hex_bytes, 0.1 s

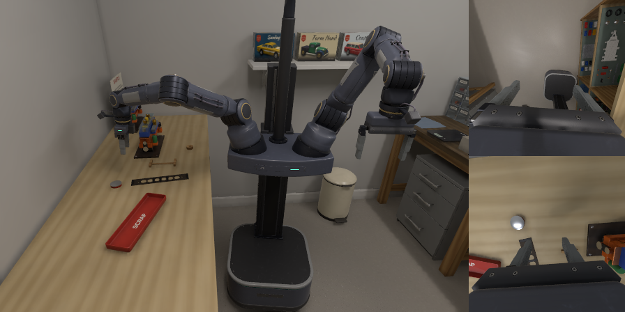R -478 566 1134, -10 100 -1, -11 0 99, 61. L 417 375 721, 0 100 0, -100 0 7, 110. Base. Camera 697, 0 47 88, 100 -1 0

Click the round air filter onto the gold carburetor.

8437168967FF7B37FF713800800800800800800000800800800
